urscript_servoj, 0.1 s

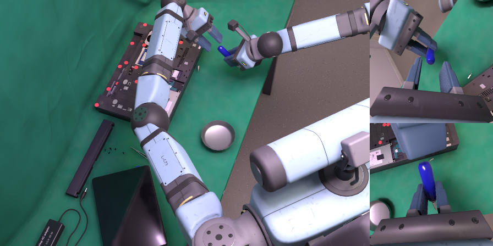R joints 88 31 -104 102 -127 43 -131, 647 -47 879, 51 43 -74, 64 -77 0, 19. L joints 75 4 -67 42 112 -103 -162, 698 -4 928, -57 -48 -67, 18 72 -67, 36. Torso joints 212. Camera -217 434 2236, 46 -16 -87, -41 -91 -4
servoj([1.5290, 0.5375, -1.8098, 1.7788, -2.2088, 0.7513, -2.2841]) # right
rq_move(204) # right
servoj([1.3162, 0.0629, -1.1707, 0.7385, 1.9508, -1.8062, -2.8219]) # left
rq_move(156) # left
set_torso([0.212])

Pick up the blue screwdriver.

rq_move(254) # right
servoj([1.3159, 0.0651, -1.1701, 0.7434, 1.9495, -1.8027, -2.8200]) # left
